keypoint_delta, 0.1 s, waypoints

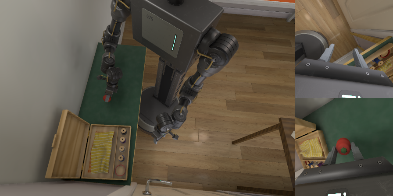R -234 1045 483, -32 89 -32, 5 35 94, 43. L 107 1047 212, -3 98 -22, -75 -16 -64, 60. Base. Camera 1155, 3 91 42, 100 -3 0

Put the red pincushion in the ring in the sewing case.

R500500500501501505500498496 L500500501 B525502598
